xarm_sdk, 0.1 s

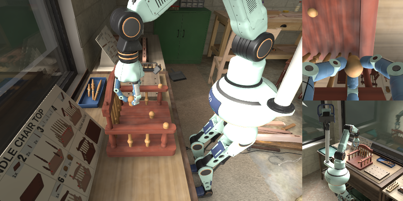R 490 214 267, 1 0 -100, 50 87 0, 23, tips 0 -19 146, 19 11 146, -15 9 146. Base. Camera 439 707 633, -3 -79 -61, -100 3 1
arm.set_servo_cartesian([489.8, 213.7, 266.5, -179.9, 0.4, 150.0])
arm.set_gripper_position(135)
arm.move_thumb(0.0, -18.8, 146.1)
arm.move_index(18.7, 11.0, 146.1)
arm.move_middle(-15.0, 8.8, 146.0)
base.move(0.0, 0.0, 0.0)

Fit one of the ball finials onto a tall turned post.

arm.set_servo_cartesian([524.4, 232.1, 305.5, -180.0, 0.3, 149.9])
arm.set_gripper_position(48)
arm.move_thumb(0.0, -3.5, 139.0)
arm.move_index(-1.5, -0.7, 134.9)
arm.move_middle(3.9, -1.5, 135.0)
base.move(0.1, 0.0, 0.0)
